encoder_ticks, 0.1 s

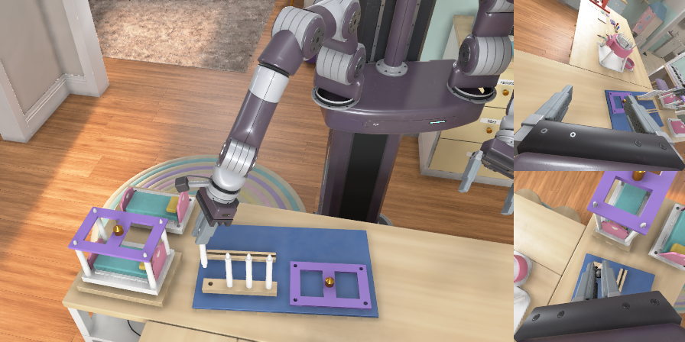R joints 40 25 44 69 -33 23 -121, 434 -553 184, 15 -41 -90, -94 -33 -1, 13. L joints -2 -6 52 117 -44 -45 -144, 450 69 268, 67 -52 -53, -41 -85 33, 94. Torso joints 731. Base. Camera 1100 -484 1007, -72 6 -69, 8 100 0
2503,2334,2544,2837,1674,2306,676,13,2024,1976,2643,3379,1543,1537,409,94,731,0,0,2048

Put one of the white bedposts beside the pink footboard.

2566,2292,2553,2880,1676,2300,675,0,2023,1976,2643,3379,1544,1538,409,94,731,0,0,2048
